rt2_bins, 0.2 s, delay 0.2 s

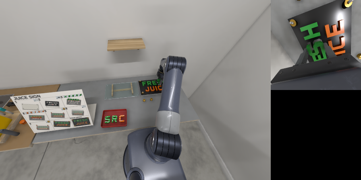R 636 -204 57, 0 0 -100, -100 2 0, 55. Base. Head -8 52. Camera 16 142 749, 61 -9 -79, -14 -99 0

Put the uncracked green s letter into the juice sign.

0 128 128 128 128 128 128 141 128 128 128 128 128
